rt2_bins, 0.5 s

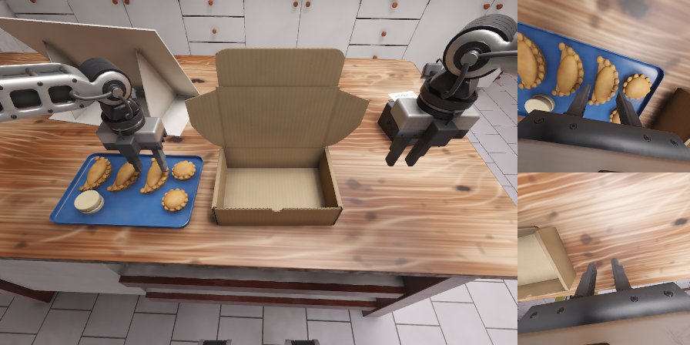R 425 -275 128, 0 0 -100, 0 -100 0, 28. L 474 249 50, 0 0 -100, 2 -100 0, 47. Base. Head 0 52. Camera 116 0 475, 62 0 -78, 0 -100 0

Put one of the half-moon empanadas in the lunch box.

0 128 128 128 128 128 128 190 129 128 112 128 128 128 146 128 128 128 128 128
